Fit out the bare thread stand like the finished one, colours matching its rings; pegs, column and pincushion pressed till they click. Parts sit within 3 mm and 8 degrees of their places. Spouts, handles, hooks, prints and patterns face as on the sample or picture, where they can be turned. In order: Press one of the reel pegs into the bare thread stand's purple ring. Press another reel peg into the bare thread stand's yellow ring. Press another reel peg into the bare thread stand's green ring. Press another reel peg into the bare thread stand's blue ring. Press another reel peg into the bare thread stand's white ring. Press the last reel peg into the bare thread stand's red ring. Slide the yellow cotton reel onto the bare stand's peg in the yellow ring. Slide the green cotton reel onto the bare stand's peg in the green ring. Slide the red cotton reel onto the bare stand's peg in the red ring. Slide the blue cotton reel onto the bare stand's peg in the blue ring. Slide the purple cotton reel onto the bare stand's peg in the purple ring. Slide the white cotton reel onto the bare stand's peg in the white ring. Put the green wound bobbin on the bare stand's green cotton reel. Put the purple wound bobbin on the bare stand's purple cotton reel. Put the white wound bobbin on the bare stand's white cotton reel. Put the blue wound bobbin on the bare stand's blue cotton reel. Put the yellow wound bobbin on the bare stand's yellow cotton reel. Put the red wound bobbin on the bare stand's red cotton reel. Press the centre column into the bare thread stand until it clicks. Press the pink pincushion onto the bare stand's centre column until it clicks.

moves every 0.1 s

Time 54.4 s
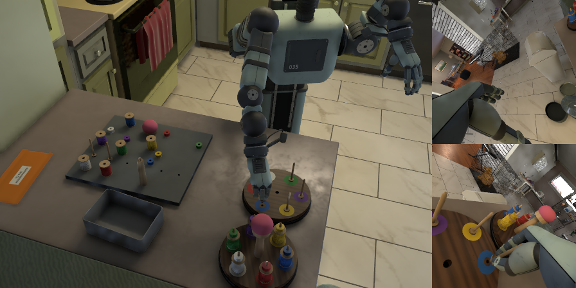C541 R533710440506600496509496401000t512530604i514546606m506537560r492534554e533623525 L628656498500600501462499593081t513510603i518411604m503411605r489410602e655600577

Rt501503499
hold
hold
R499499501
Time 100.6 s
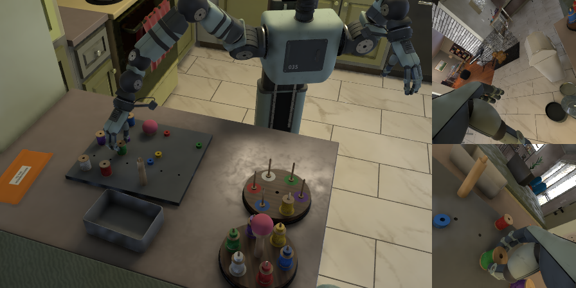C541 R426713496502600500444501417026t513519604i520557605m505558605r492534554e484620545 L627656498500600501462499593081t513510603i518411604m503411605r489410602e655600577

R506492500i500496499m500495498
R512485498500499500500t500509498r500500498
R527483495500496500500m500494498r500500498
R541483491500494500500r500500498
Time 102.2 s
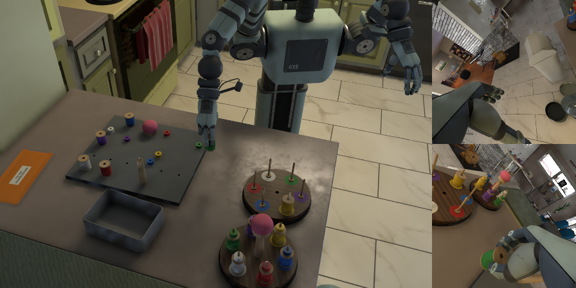C541 R500691478501600500490500401025t513520604i520556605m505558605r492536547e530602550 L628656498500600501462499593081t513510603i518411604m503411605r489410602e655600577

R551489488500490500500
R550489489500490499500
R549490489500490499500
R549490489500490500500
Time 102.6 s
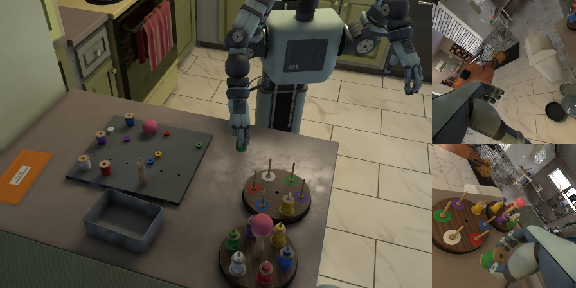C541 R519687474501600501503501400025t513520604i520556605m505558605r492536547e540603552 L628656498500600501462499593081t513510603i518411604m503411605r489410602e655600577

R550490488500490500500e512502503
R548491489500491500500e502500503
R545492489499492499500e498499501
R542493490499494499500e497500498
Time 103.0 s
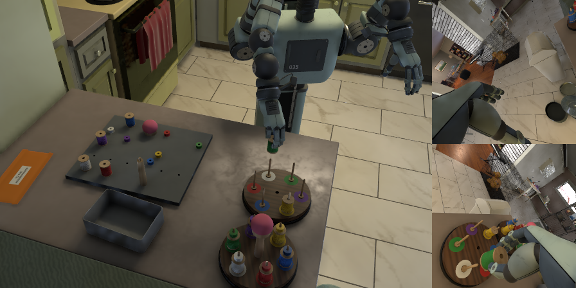C541 R541683468500600501517501402025t513520604i520556605m505558605r492536547e543603554 L628656498500600501462499593081t513510603i518411604m503411605r489410602e655600577

R536495492500495500500e497501496
R529497494500496500500e496501494
R521499496500497500500e498502494
R514500497
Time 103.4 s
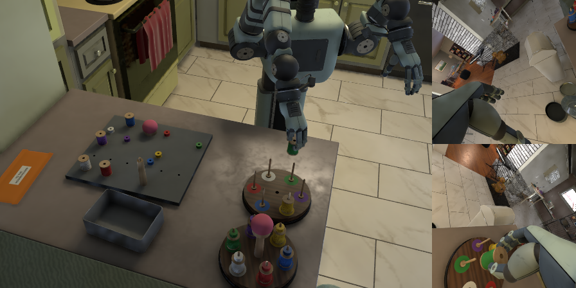C541 R555682465500600501524501403025t513520604i520556605m505558605r492536547e542603553 L628656498500600501462499593081t513510603i518411604m503411605r489410602e655600577

R508503499499499499500
R503505501
R500504501
hold
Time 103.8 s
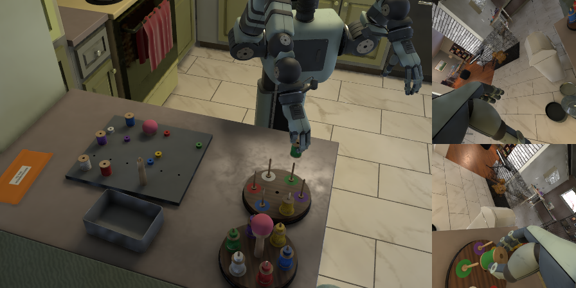C541 R557684465501600500524500403025t513520604i520556605m505558605r492536547e543604552 L628656498500600501462499593081t513510603i518411604m503411605r489410602e655600577

hold
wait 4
R498500502
hold
R499499501
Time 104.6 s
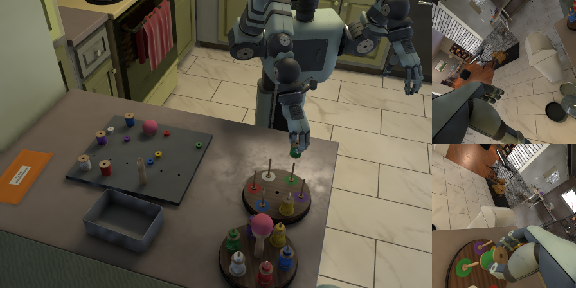C541 R557684465501600500524500403025t513520604i520556605m505558605r492536547e542604552 L628656498500600501462499593081t513510603i518411604m503411605r489410602e655600577

hold
hold
R501508501501500501500e497502494
R501515501e494504490
R500516501
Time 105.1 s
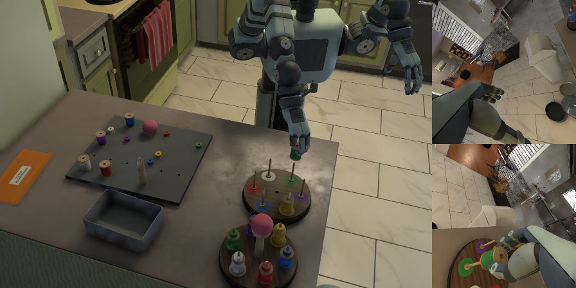C541 R557687465500600501524501403025t513520604i520556605m505558605r492536547e541605550 L628656498500600501462499593081t513510603i518411604m503411605r489410602e655600577

R500515501
R500512501
R500511501
R499518502
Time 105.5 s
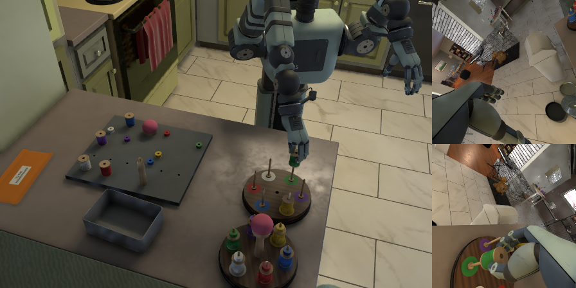C541 R557692464500600501525501403025t513520604i520556605m505558605r492536547e542606547 L628656498500600501462499593081t513510603i518411604m503411605r489410602e655600577

R499525501
R499529500
R499530501e498512482
R500522501e494509485
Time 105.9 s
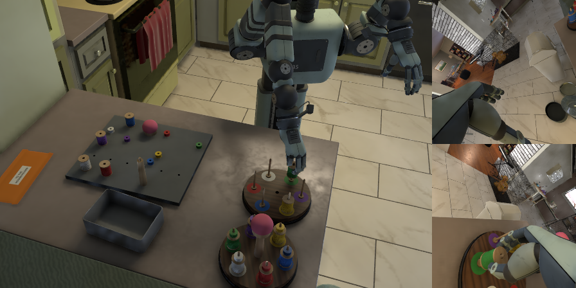C541 R557706464500600501524501403025t513520604i520556605m505558605r492536547e542611540 L628656498500600501462499593081t513510603i518411604m503411605r489410602e655600577

R499511501t500509498i499496499m500495498e493505491
R499504502t500503500i500499500m500498500
Rt500499500i500501500m500501500
R500501501
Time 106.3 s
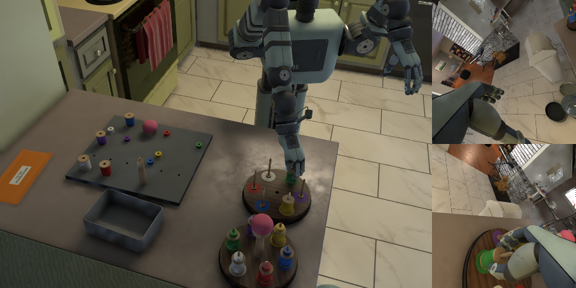C541 R557709465500600501524501403027t513519605i520557605m505558606r492536547e540612538 L628656498500600501462499593081t513510603i518411604m503411605r489410602e655600578

Rt500499500i500501500m500501500
Ri500501500m500501500
Rt500497500i500503500m500503500
Rt500494500i500507500m500506500r500499502
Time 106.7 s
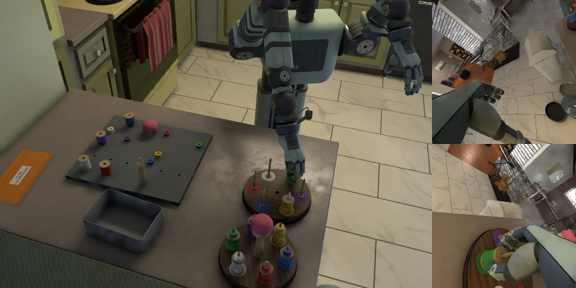C541 R557709464500600501524501403030t513517605i520559605m505560606r492536547e540612538 L628656498500600501462499593081t513510603i518411604m503411605r489410602e655600577

Rr500498505
Rt500498500r500498506
R500499501t500501500i500501500m501500500r500499505
R500492501t500499500i500502500m500502500r500500504
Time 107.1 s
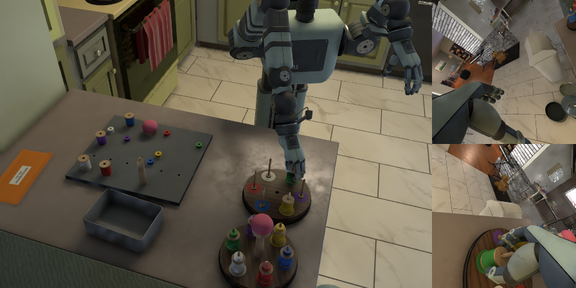C541 R557709464500600501524501403039t513513605i520565605m505565606r492534553e540612538 L628656498500600501462499593081t513510603i518411604m503411605r489410602e655600577

R499482501
R494471502
R487463503500502500500
R472467503500504500500
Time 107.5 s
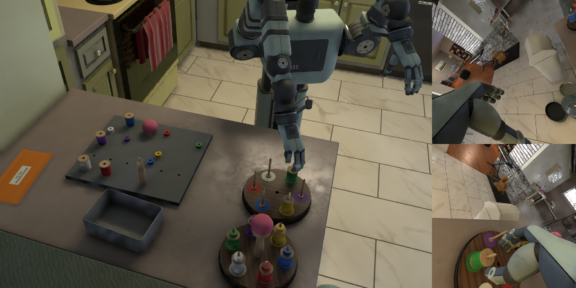C541 R555698465500600501523501403042t512512605i520566605m505567606r492534555e538607544 L628656498500600501462499593081t513510603i518411604m503411605r489410602e655600577

R457478504500505500500
R449488504500506500500
R447491504500507500500
R447492504500508500500
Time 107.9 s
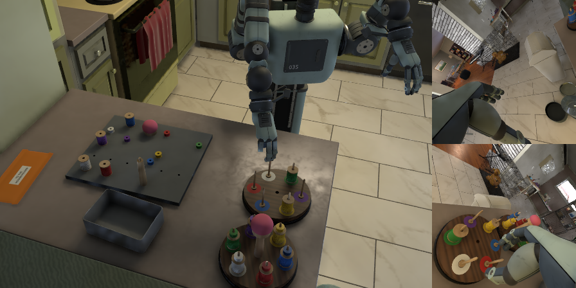C541 R537691466500600501516501401042t512512605i520566605m505567606r492534555e527603549 L628656498500600501462499593081t513510603i518411604m503411605r489410602e655600577

R448493505500508500500
R447494506500508500500
R447494505500509500500
R447495505499509500500
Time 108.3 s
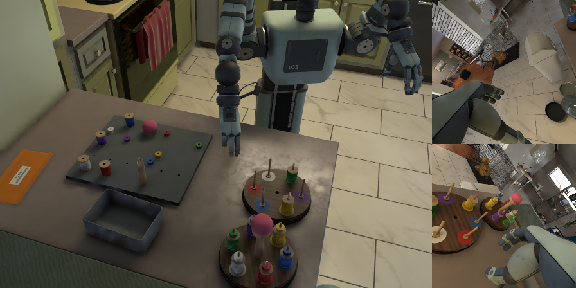C541 R510688467501600501501501400042t512512605i520566605m505567606r492534555e517602552 L628656498500600501462499593081t513510603i518411604m503411605r489410602e655600577

R448497505500509501500
R448497505500510501500
R448497505500510500500
R448498505500509500500
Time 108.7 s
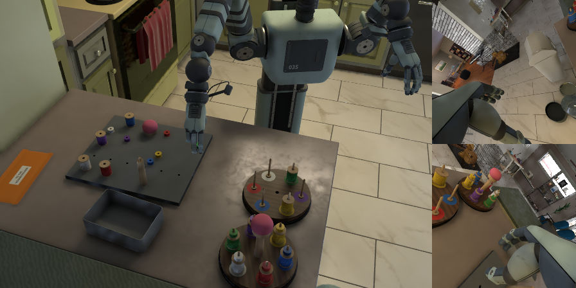C541 R490687469501600500489500401042t512512605i520566605m505567606r492534555e507603553 L628656498500600501462499593081t513510603i518411604m503411605r489410602e655600577

R448499505500509501500
R449500505499510501500
R449501505499510500500
R449503505500509500500
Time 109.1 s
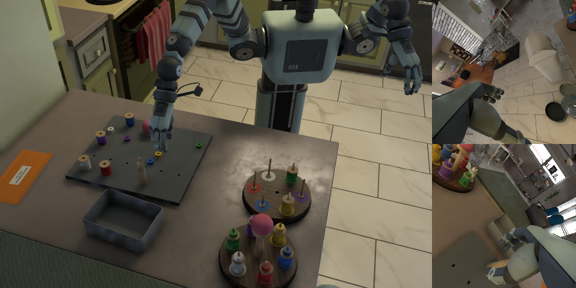C541 R463687470501600500472500404042t512512605i520566605m505567606r492534555e497607552 L628656498500600501462499593081t513510603i518411604m503411605r489410602e655600577

R449504505500508500500
R449505504500508501500
R449507505500509501500
R451510505500508500500
